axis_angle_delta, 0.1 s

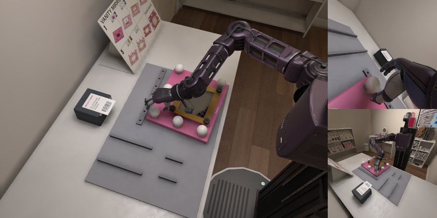R 562 -57 88, 26 -3 -97, 92 29 24, 56, tips 12 5 104, 20 73 105, 5 72 105, -8 33 50, -18 34 45. Base. Camera 374 517 943, 15 -55 -82, -95 -32 4

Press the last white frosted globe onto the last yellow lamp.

position: -0.4 0.7 3.8; rotation: -0.51 0.84 0.16 0.1; gripper: 5.6; thumb: 0.0 0.1 0.0; index: 0.0 0.0 0.0; middle: 0.1 0.1 0.0; ring: 0.0 0.1 0.3; little: 0.0 -0.1 0.3
base: 0.0 0.0 0.0
